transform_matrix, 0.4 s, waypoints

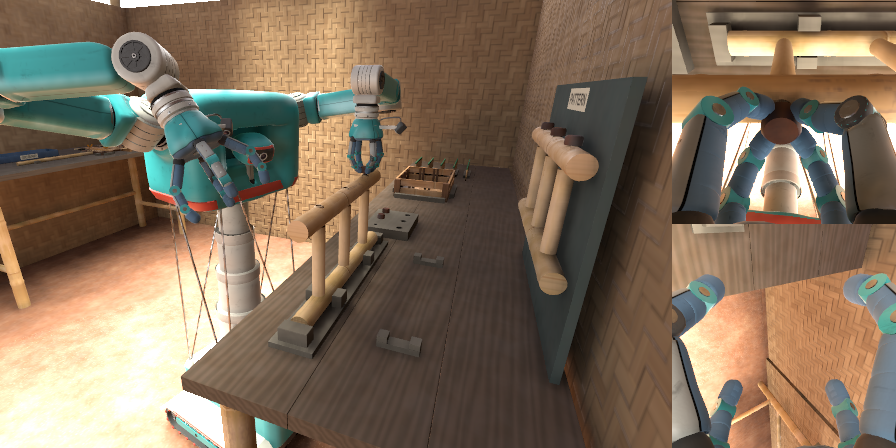R 466 -405 301, 55 12 -83, 72 -57 40, 99, tips 0 -56 123, 57 0 123, 0 57 123, -57 0 123. L 430 75 259, 0 1 -100, 83 -55 0, 19, tips 0 15 122, 18 0 122, 0 -17 122, -14 0 122. Base. Camera 878 -755 449, -51 79 -34, 84 55 2
right matrix: 0.425 0.717 0.552 0.466 0.812 -0.572 0.119 -0.405 0.401 0.398 -0.825 0.301; gripper: 0.099; thumb: 0.000 -0.056 0.123; index: 0.057 0.000 0.123; middle: 0.000 0.057 0.123; ring: -0.057 0.000 0.123
left matrix: 0.552 0.834 0.004 0.430 0.834 -0.552 0.012 0.075 0.012 -0.003 -1.000 0.259; gripper: 0.019; thumb: 0.000 0.015 0.122; index: 0.018 0.000 0.122; middle: 0.000 -0.017 0.122; ring: -0.014 0.000 0.122
base: 0.000 0.000 0.000

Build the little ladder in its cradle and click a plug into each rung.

right matrix: 0.424 0.717 0.553 0.466 0.812 -0.572 0.118 -0.405 0.401 0.399 -0.825 0.301; gripper: 0.100; thumb: 0.000 -0.057 0.124; ring: -0.057 0.000 0.124
left matrix: 0.553 0.833 -0.002 0.430 0.833 -0.553 0.011 0.075 0.008 -0.008 -1.000 0.240; gripper: 0.004; thumb: 0.000 -0.020 0.091; index: -0.028 0.000 0.074; middle: 0.000 0.028 0.074; ring: 0.029 0.000 0.074
